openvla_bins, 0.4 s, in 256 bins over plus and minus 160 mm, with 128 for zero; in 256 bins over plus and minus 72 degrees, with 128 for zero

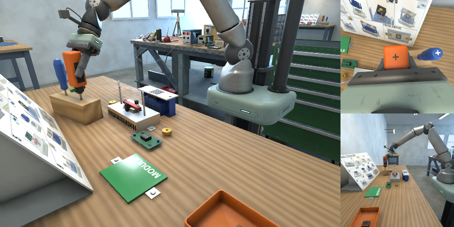R -304 -131 666, -31 95 -8, -82 -22 53, 42. Base. Camera 321, -2 -91 -42

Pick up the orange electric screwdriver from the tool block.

128 110 120 129 128 128 74 128 128 128
